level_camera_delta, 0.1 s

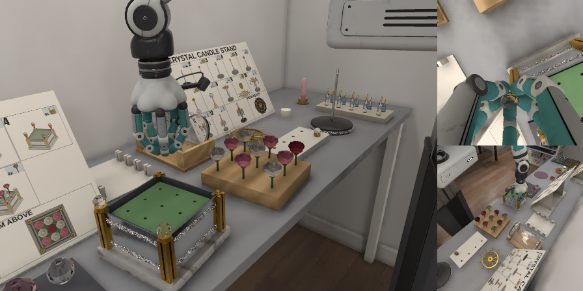R -119 279 617, 1 100 1, -43 1 -90, 14, tips 0 -14 145, 13 -5 145, 8 12 145, -9 12 145, -14 -5 145. Base. Camera 431, -1 41 91, 100 3 0

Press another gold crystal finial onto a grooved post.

R484510485499499500486t500518489i477509483m485479482r514478482l526508481 B500500500
